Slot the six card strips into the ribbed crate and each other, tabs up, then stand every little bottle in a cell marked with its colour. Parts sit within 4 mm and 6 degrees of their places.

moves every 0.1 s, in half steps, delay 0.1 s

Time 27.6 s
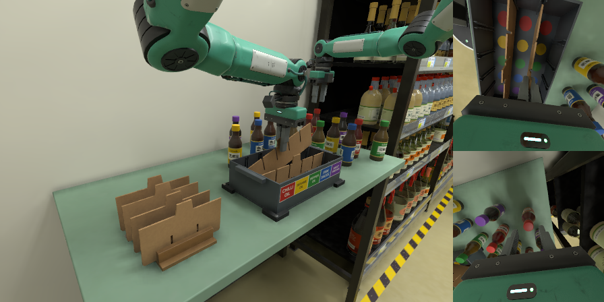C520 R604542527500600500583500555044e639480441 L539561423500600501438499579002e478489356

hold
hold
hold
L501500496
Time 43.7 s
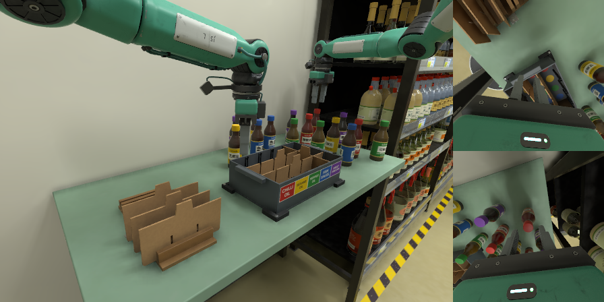C520 R604542527500600500583500555044e640480441 L507552394500600500503500600022e444475333

L418506443500462500500
L417506441500462500500
L417506441500460500500
L416504442500460500500
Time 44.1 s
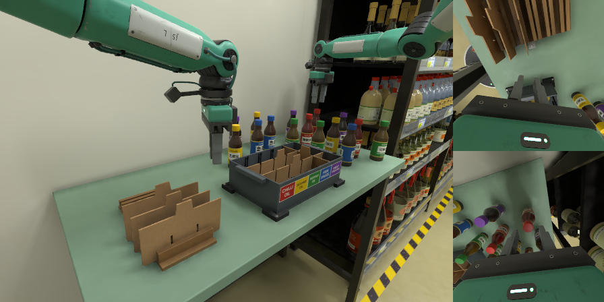C520 R604542527500600500583500555044e640480441 L490554382500600500475500597022e435473315

L416506444500460500500
L418506443500462500500
L424506448500464500500
L436504455500470500500
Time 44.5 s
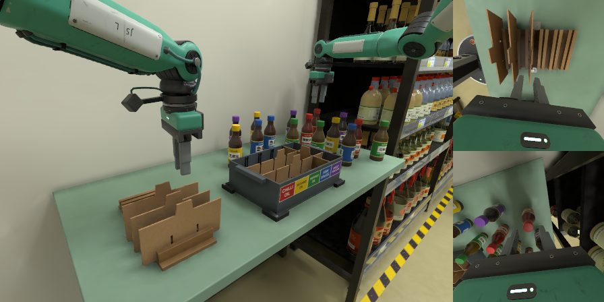C520 R604542527500600500583500555044e640480441 L473555370500600501449499586022e429470297

L457502467500480500500
L481500485500490500500
hold
hold
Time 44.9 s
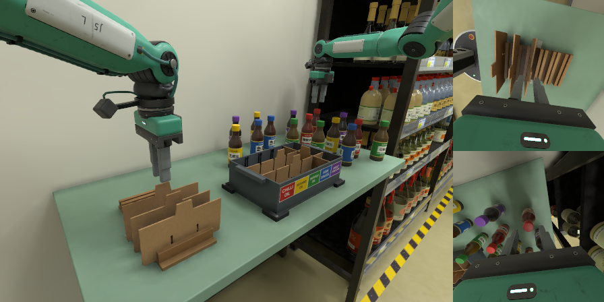C520 R604542527500600500583500555044e640480441 L466555365500600501438500579022e427467287

hold
L501532498
L501560498
L501562498
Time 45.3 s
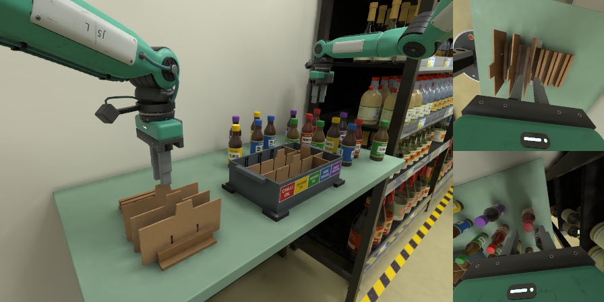C520 R604542527500600500583500555044e640480441 L466560365500600500438500579022e428468287

L502538499
L502518499
L501504498
hold
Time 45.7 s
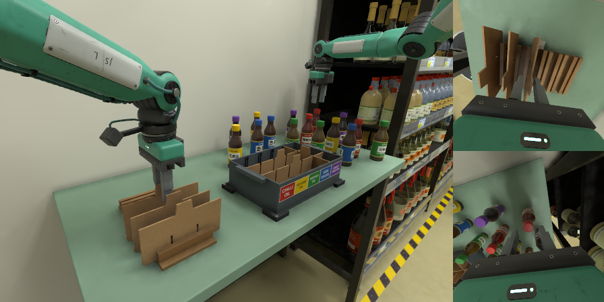C520 R604542527500600500583500555044e640480441 L466567365500600500438500579022e430473289

L499498498500500500478
hold
hold
L501500498
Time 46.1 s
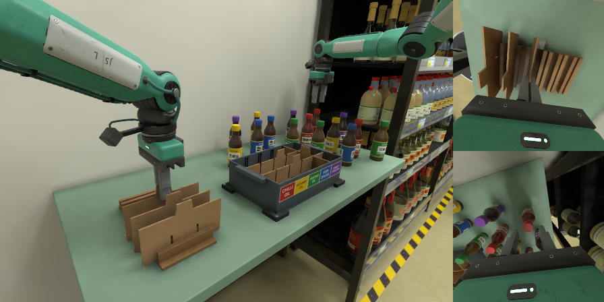C520 R604542527500600500583500555044e640480441 L466567365500600500438500579002e430473289

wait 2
L501470498
L501436498
L502404501500502500500
L510394505500506500500e483454505
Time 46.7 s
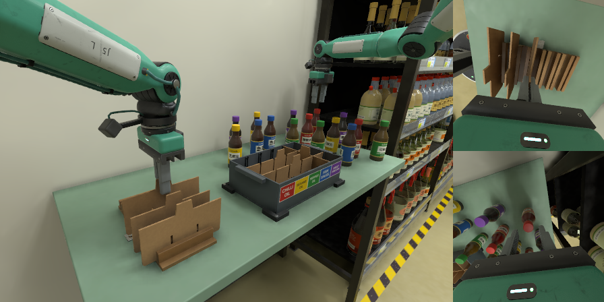C520 R604542527500600500583500555044e640480441 L466561365500600500438500579002e428470288

L534412521500518500500
L557440537500532500500
L575472546498540501500
L577492548501540502500
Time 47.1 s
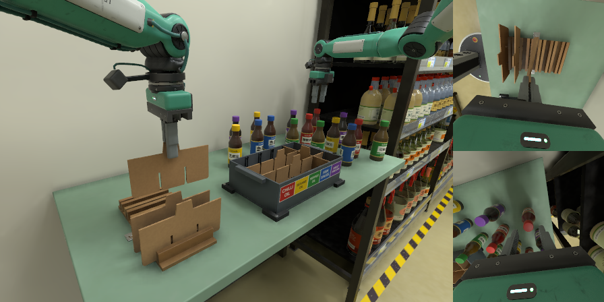C520 R604542527500600500583500555044e640480441 L472544370500600501448499586002e426464293

L577504546500540500500
L575502546500540500500
L575500546500540500500
L577496546502540499500
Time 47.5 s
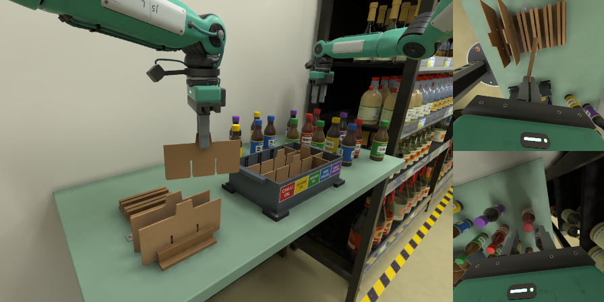C520 R604542527500600500583500555044e640480441 L488543380500600500475500597002e431469310

L577494546502540499500
L575492548502542499500
L575490546500542500500
L575490546500540500500
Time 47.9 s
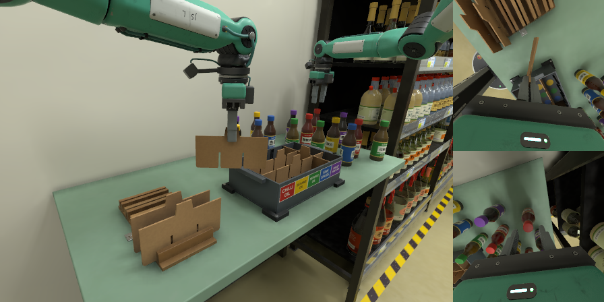C520 R604542527500600500583500555044e640480441 L503543391499600500504500600002e438471327

L575490546500540500500
L575490546502540499500
L575490546502540499500
L576490544502540499500
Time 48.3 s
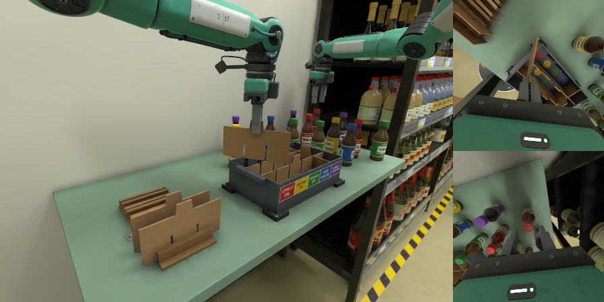C520 R604542527500600500583500555044e640480441 L519541401499600500533500594002e449471343

L574490544500540500500
L575492546500540500500
L575494546502540499500
L574494544502540499500
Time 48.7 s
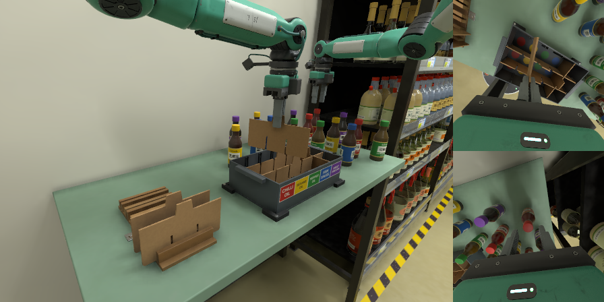C520 R604542527500600500583500555044e640480441 L534539412499600500559501581002e461469357

L564496539502534499500
L551496530500528500500
L527496515500516500500
hold
